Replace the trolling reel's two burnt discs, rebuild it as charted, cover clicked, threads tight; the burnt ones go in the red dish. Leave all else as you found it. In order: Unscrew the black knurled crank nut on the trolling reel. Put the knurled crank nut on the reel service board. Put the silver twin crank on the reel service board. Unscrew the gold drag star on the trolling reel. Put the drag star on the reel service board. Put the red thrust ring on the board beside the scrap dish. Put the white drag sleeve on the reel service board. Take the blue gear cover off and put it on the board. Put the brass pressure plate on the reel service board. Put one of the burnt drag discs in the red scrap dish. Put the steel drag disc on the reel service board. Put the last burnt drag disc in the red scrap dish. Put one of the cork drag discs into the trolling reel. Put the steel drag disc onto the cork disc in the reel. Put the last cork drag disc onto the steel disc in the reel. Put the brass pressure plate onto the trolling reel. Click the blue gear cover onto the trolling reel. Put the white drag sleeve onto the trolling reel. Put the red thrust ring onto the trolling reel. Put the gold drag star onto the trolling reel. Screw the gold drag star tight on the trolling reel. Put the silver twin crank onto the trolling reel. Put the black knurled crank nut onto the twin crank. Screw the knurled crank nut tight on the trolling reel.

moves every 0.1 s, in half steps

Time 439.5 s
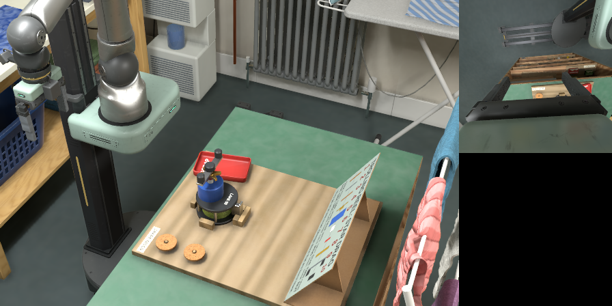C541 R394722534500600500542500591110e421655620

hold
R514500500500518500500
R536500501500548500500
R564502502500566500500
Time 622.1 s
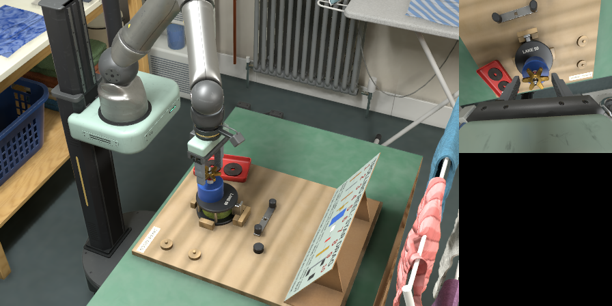C541 R486763534500600500445500416066e471672618

hold
R500500500500492500500
R500500500500454500500
R500500500500414500500
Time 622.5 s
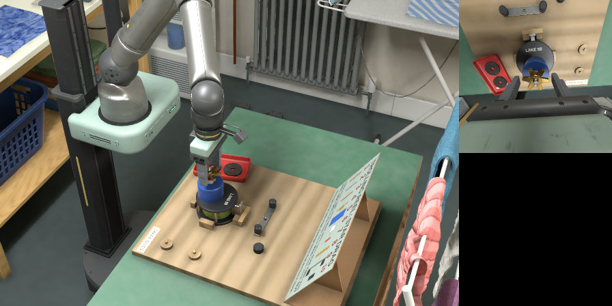C541 R486763534500600500467500406066e470671617

R500500500500394500500
R500500500500390500500
R500498498500390500500
R500500500502392500500
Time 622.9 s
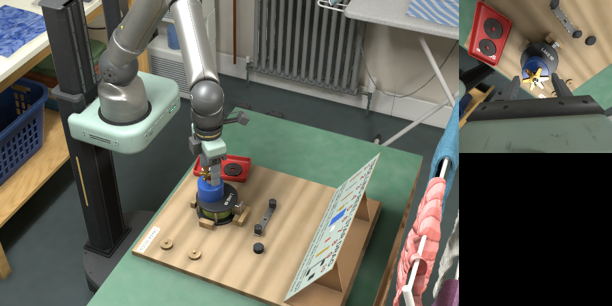C541 R486763534500600500548500412066e462668614

R500500500500392500500
R500500500500392500500
R500500500500392500500
R500500500500390500500
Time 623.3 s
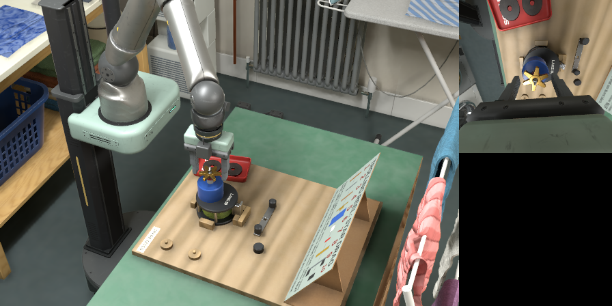C541 R486763534500600500597500477066e456666610

R498500500500390500500
R500500500500392500500
R502500500500392500500
R500498500500390500500
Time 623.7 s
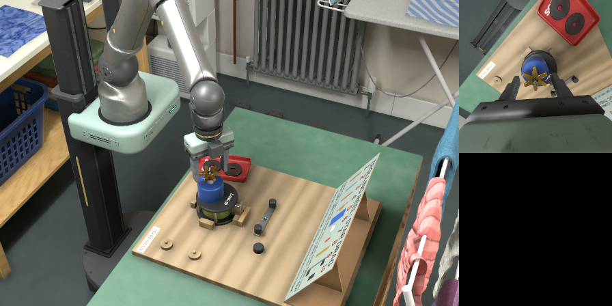C541 R486763534500600500582500557066e451665608

R498500500500392500500
R500502500500392500500
R500500500500390500500
R500500500500390500500
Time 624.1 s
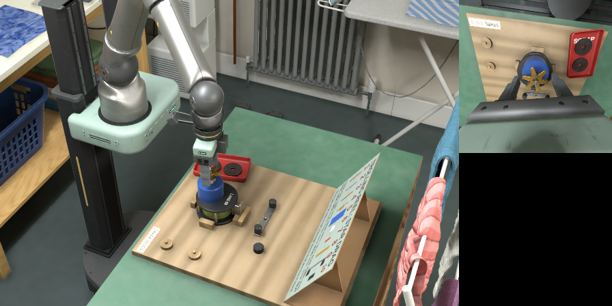C541 R486763534500600500513500599066e447664605

R500500500500392500500e491500495
R500500500500400500500
R500498500500436500500
R500500500
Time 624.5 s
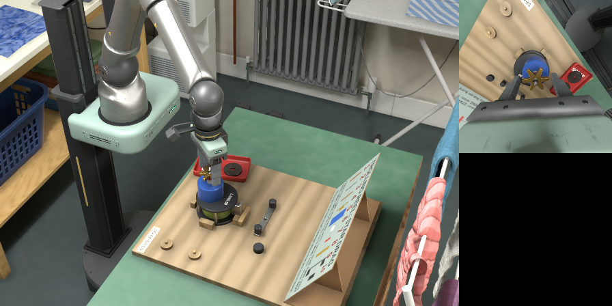C541 R486763534500600500455500589066e445664604

hold
R500500500500500500460
R500500500500500500460
R500500500500500500490
R500500500500500500490
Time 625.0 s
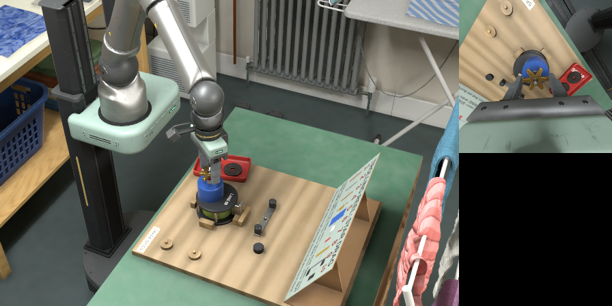C541 R486763534500600500455500589054e445664604

R500500500500508500490
R500500500500548500500
R500500500500588500500
R500500500500606500500
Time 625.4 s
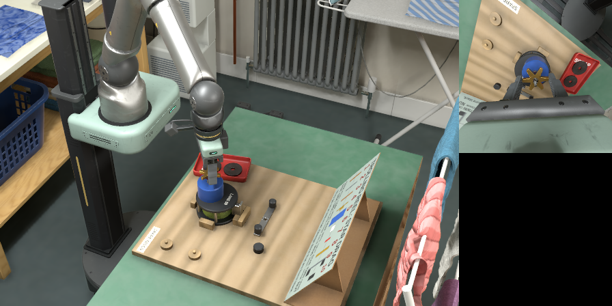C541 R486763534500600500488500599054e446664605

R500500500500610500500
R500500500500610500500
R500500500500608500500
R500500500500608500500
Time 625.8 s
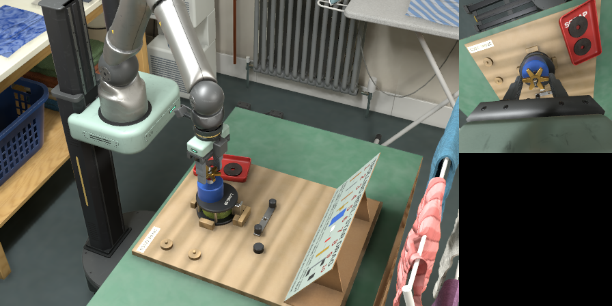C541 R486763534500600500566500575054e450664607

R500500500500610500500
R500500500500610500500
R500500500500608500500
R500500500500608500500
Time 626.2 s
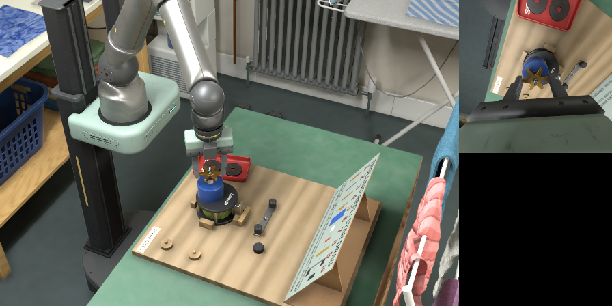C541 R486763534500600500600500502054e454665609

R500500500500610500500e528508514
R500500500500610500500
R500500500500608500500
R500500500500608500500
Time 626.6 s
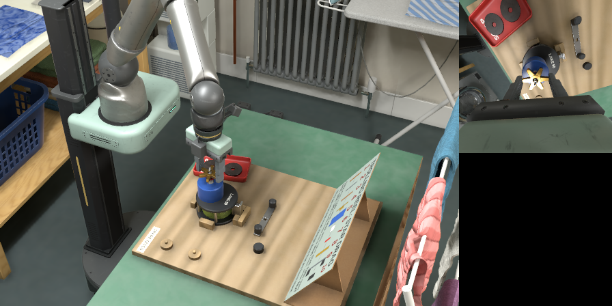C541 R486763534500600500568500427054e460667612

R500500500500610500500
R500500500500610500500
R500500500500608500500
R500500500500608500500
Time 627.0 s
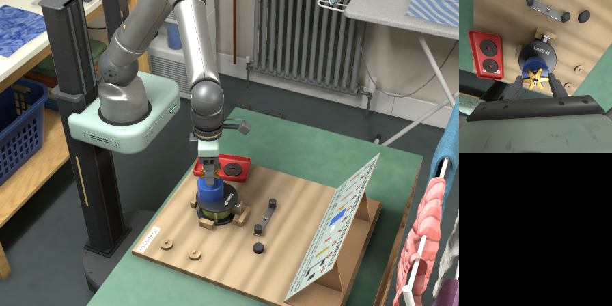C541 R486763534500600500491500400054e466670615

R500500500500602500500
R500500500500562500500
R500500500500522500500
hold
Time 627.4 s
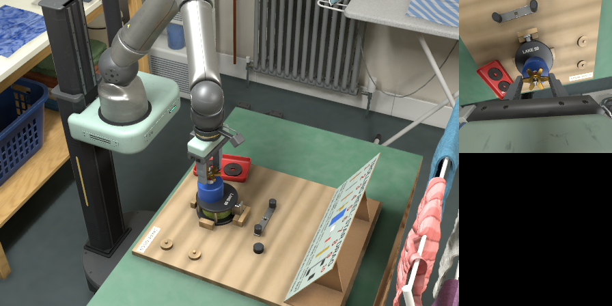C541 R486763534500600500445500417054e471672617

hold
R500500500500500500512
hold
hold
